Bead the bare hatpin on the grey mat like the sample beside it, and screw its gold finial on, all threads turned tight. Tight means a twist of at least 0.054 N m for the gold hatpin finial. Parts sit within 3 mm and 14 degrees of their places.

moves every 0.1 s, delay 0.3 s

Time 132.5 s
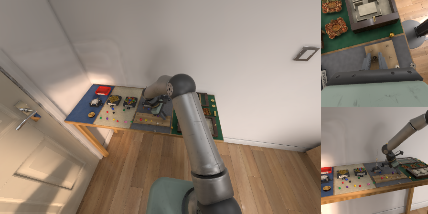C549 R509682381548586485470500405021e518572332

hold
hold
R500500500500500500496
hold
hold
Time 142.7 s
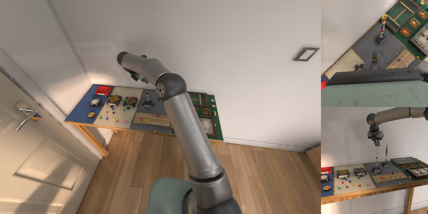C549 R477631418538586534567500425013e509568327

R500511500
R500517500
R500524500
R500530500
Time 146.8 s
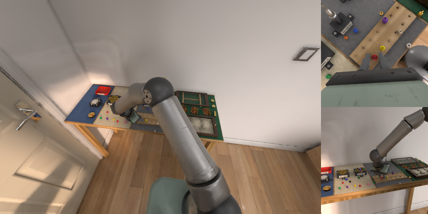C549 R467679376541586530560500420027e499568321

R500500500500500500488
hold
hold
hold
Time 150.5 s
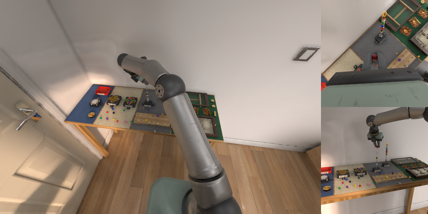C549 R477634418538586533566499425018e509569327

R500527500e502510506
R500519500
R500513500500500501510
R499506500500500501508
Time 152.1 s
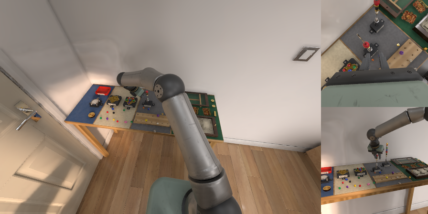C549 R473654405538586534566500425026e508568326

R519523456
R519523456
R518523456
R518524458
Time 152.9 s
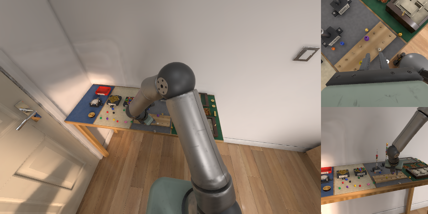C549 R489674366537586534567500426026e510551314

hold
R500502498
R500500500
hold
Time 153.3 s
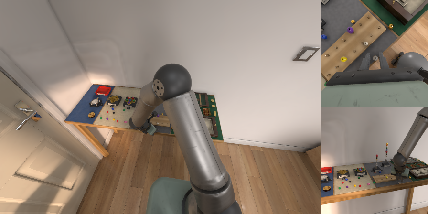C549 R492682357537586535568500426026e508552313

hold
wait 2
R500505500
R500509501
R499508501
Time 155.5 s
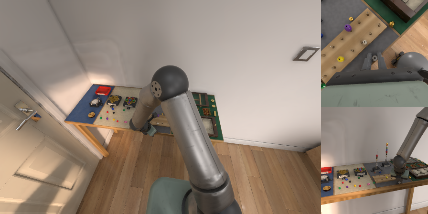C549 R492684357537586535568500426017e507554315

R496454517
R494455523
R494457527500501500500
R492460531
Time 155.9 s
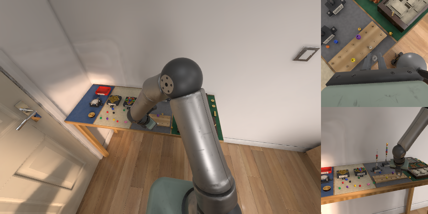C549 R491668361537586535568500426017e512546309

R492462534
R491466538
R490469540
R490473543
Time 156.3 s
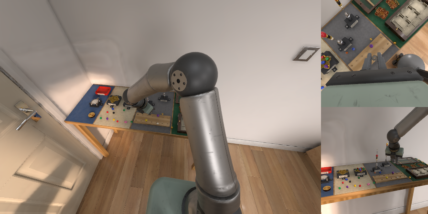C549 R488649373537586534567500426017e518541306

R489477545
R489482547500501500500
R488486547
R489492545
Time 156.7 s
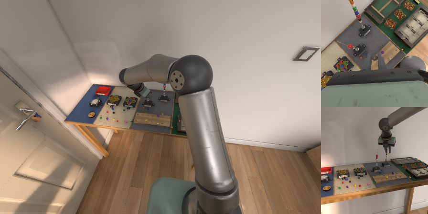C549 R484635391537586534567500426017e518545311

R490497540
R493500529
R496501518
R498500509
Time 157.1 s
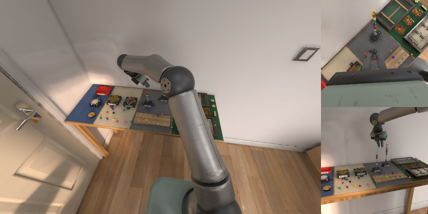C549 R479630411538587532566499425017e513558322

hold
hold
hold
R500502500
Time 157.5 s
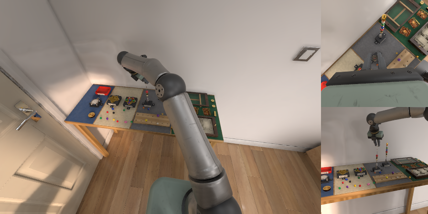C549 R477631418538586533566500425017e509568326

R500504500
R500506501
R500508501
R500514500
R500519499
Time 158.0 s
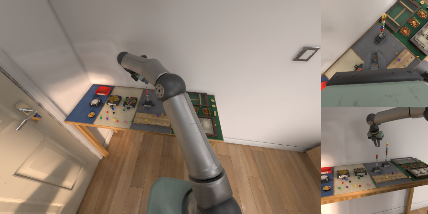C549 R477632418538586533566500425017e509568327

R500525500
R500528500
R500525500
R500516500500500500510
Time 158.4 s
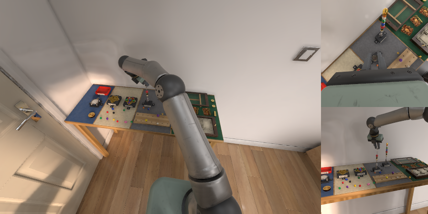C549 R477638418538586533566500425017e508569327

R500508500500500500507
hold
hold
hold
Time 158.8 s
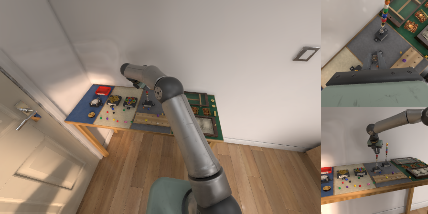C549 R477648418538586533566500425018e508573329

hold
R495503495
R490508490
R488519485501499500500e497499498
R491530483501497500500
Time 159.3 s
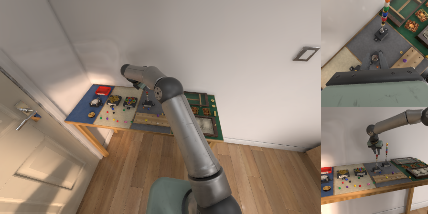C549 R477648418538586533566500425024e508573329

R500539483500495500500
R509543485499493500500
R514542487500493500500
R512536488500495500500
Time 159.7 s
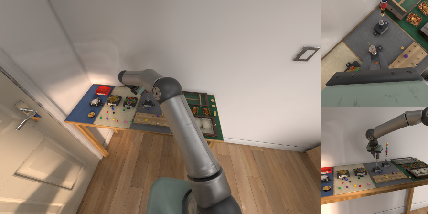C549 R473656412537586535568500427024e506573328

R508526490
R503517493
R501509496
R500503499
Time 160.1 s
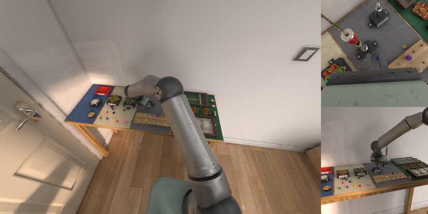C549 R478674406534586538574500433024e508572329

R500500500500499500500
hold
hold
hold
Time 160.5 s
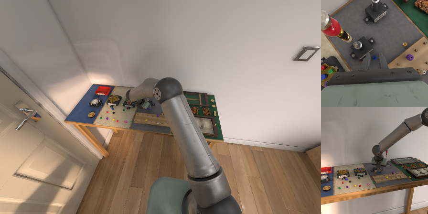C549 R478679404534586538575500433024e507573329

hold
R500504500
R500508500
R500511500
R499511500
R499509500
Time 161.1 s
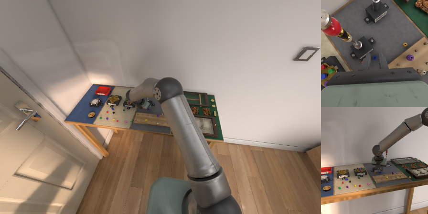C549 R478680404534586538575500434024e507574329

R500506500
hold
hold
R500500500500500500488
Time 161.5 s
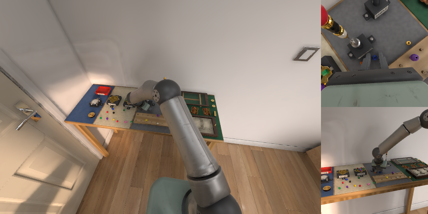C549 R478684404534586538575500434024e506576330

hold
hold
hold
R499500500500500500496
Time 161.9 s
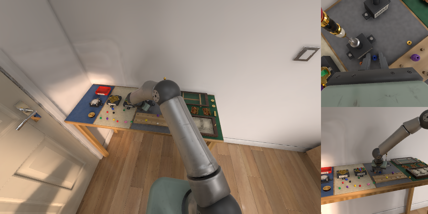C549 R478685404534586538575500434014e506577330

hold
R500500500
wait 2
R500494500
R500486500
R500474500500501500500
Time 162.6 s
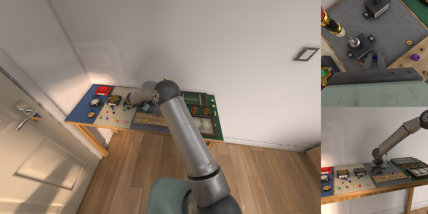C549 R478685404534586538575500434015e506577330

R500463501500502500500
R500453501500503500500
R501448502500504500500
R500446504500504500500e511481492
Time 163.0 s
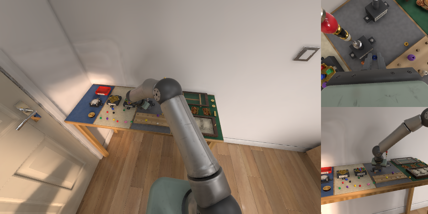C549 R478679404534586538575500434015e507573329

R500446506499504500500
R500447508499504500500
R499449511500504500500
R498457518
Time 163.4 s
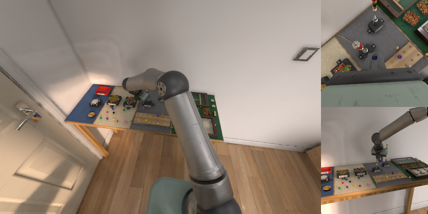C549 R478656405536586537571500430015e511563325

R498468523500502500500
R498484522
R498496517
R499501510501500499500
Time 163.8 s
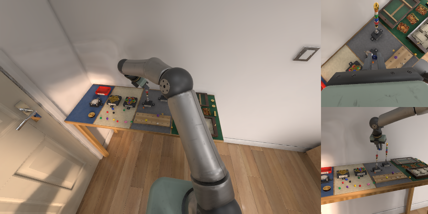C549 R478634411537586534568500426015e512561323

hold
hold
R500503500
R500505500
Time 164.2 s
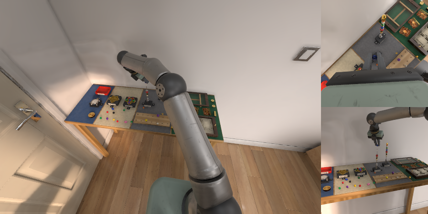C549 R477630418538586534567500425015e509568326

R500506500
R500508500
R500513500
R500518500
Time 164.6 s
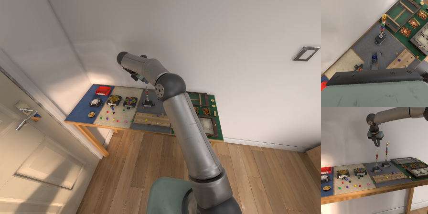C549 R477631418538586534567500425015e509568326

R500524500
R499526500
R499522500
R500515500500500500510
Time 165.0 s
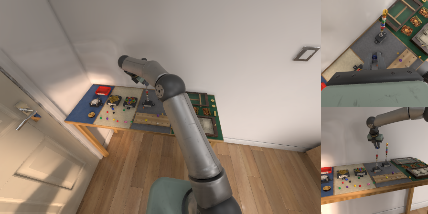C549 R477637418538586534566500425015e509569327

R501507500500500500507
hold
hold
hold
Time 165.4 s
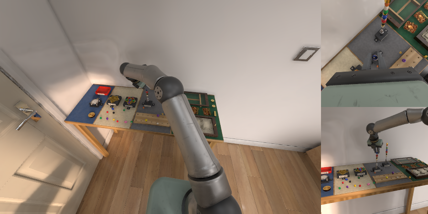C549 R477646418538586534566500425025e508572329

hold
R494499494
R490500487
R495507478500498500500
R506517472500496500500
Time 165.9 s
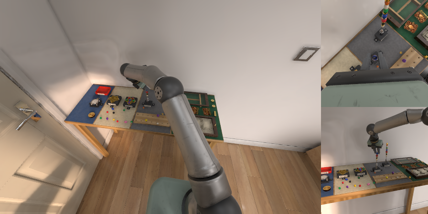C549 R477647418538586534566500425022e508572329

R520527472499493500500
R528529478500490500500
R534530481500488501500
R534530482499487501500e523485496
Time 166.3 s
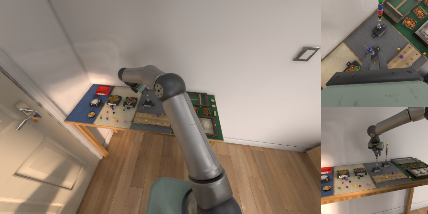C549 R476650409537586535569500427022e509566325

R535531484499487500500e520490498
R533532485500488500500e514494499
R529532487500490500500
R524530490500492500500
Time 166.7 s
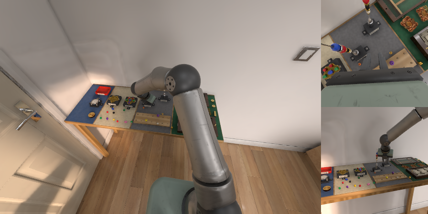C549 R490663400530586541580500441022e518557322

R516524493
R509517495
R504509498
R501502500500499500500
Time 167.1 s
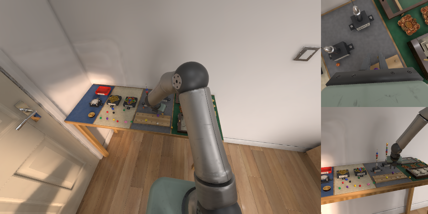C549 R503677395523586546589500454022e522556322

hold
hold
hold
hold
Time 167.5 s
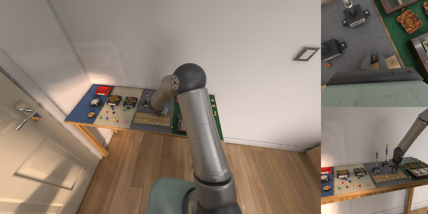C549 R505682393522586546590500456022e521557323

hold
R500505500
R500509500
R500509500
R500505500
R500502500
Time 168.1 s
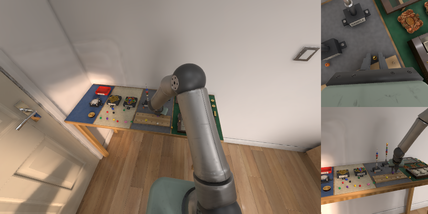C549 R505683393522586546590500456022e521558324

hold
R500500500500500500488
hold
hold
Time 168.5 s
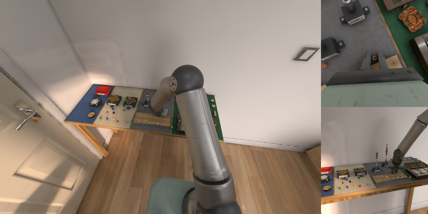C549 R505685393522586546590500456022e520559325

hold
R500500500500500500497
R500500500500500500505
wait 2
R500494500
R499486500
R498473501500502500500
R497463503499505500500
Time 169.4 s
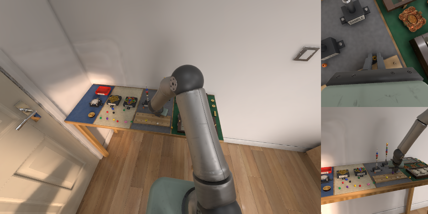C549 R505685393522586546590500456013e520559325

R494454506499507500500
R491450508500508500500
R488450511500509500500
R485451514500510500500
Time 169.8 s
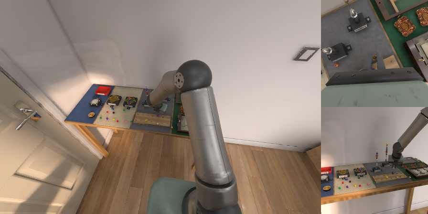C549 R504671394524586544587500451013e523553321

R481453517500510499500
R477456519500510499500
R474461523500510500500
R472466526500509500500
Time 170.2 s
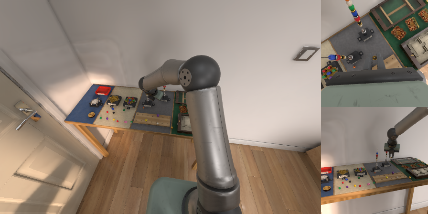C549 R498649400530586540580500439013e525548316

R470475527501508500500
R470485526501506500500
R477495521501504500500
R485501514
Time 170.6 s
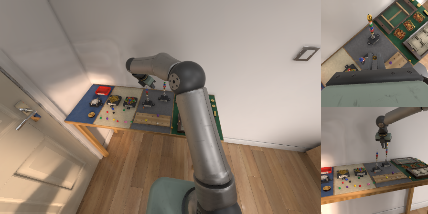C549 R486632410536587535570500429013e519554319

R493502507
hold
hold
hold
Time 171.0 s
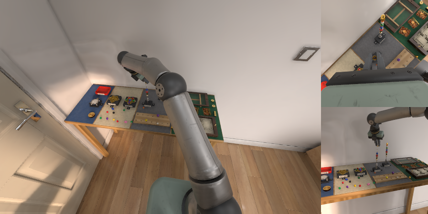C549 R477630417538586533566500425013e509566326

R500502501
R500504501
R500506500
R500508500
R500511500
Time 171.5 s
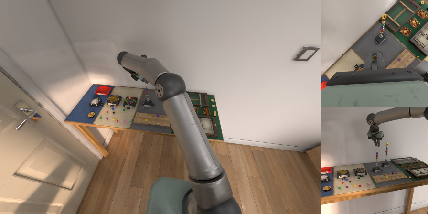C549 R477631418538586534566500425013e508567326

R500514500
R500517500
R500520500
R500517500
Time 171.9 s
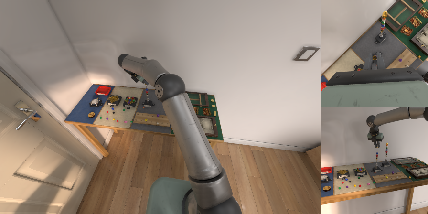C549 R477634418538586534566500425013e508568327

R500511500500500500512
hold
hold
R500500500
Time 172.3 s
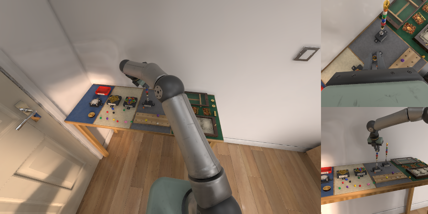C549 R477642418538586534566500425013e508570328

hold
hold
R494499495
R488499489
R481501480499503501500
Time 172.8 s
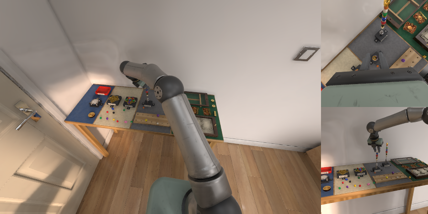C549 R477643418538586534566500425025e508571328

R477504473498506502500
R474510467497511504500
R473516463496515505500e490505498
R476522463495518507500e492506500
